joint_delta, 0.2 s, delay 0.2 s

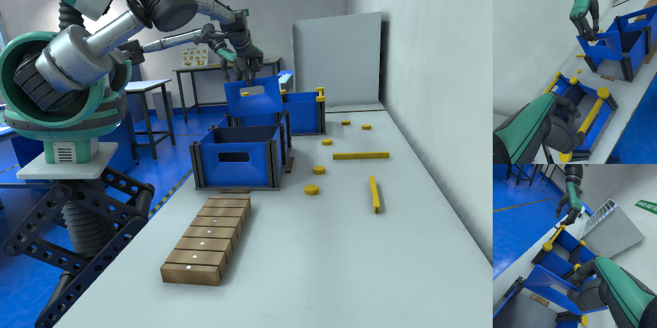R joints 127 11 -111 84 115 -38 1, 525 146 1034, 10 6 -99, 41 91 9, 0, tips 16 38 124, 24 52 125, 6 53 125, -10 43 56, -22 42 51. L joints 137 83 -120 88 119 -70 -44, 500 431 1008, 0 -1 -100, -70 71 0, 26, tips 15 -26 124, 23 -67 126, 6 -67 125, -10 -40 66, -21 -39 59. Torso joints 217. Base. Camera 344 -993 1184, 11 93 -35, 98 -16 -10

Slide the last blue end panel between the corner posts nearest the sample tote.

R467503518470524480466501t502507498i499496499m500497499r500499500l500500500 L500501500501500500500501t500500500i500500500m500500500r500500500l500501500 B500500500
